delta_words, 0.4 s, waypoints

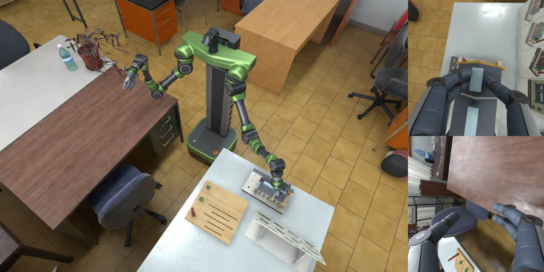R -584 1229 1243, -46 71 -54, 11 65 75, 60, tips 0 -39 145, 12 38 146, -12 38 146. L 506 1484 533, 48 86 -16, -52 13 -85, 14, tips 0 17 144, 12 -14 146, -12 -13 147. Base. Camera 2386, -1 84 55, 100 1 0

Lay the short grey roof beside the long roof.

R right 0 open 1t500500500i500500500m500500500 L left 1 down 12 away 2 close 13t500473486i500525487m500525488 B500500500
